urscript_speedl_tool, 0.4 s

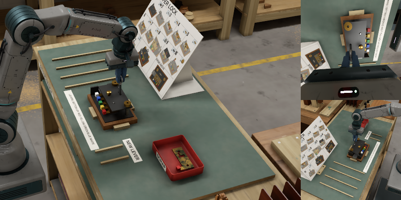R -48 1070 1503, -5 99 12, -92 0 -39, 7. Base. Camera 2104, 4 61 79, 100 -6 0

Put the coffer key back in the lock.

speedl(in_tool([0.003, -0.001, 0.024, 0.00, 0.00, 0.00]), a=5)
rq_move(255)
set_base([0.000, 0.000, 0.000])
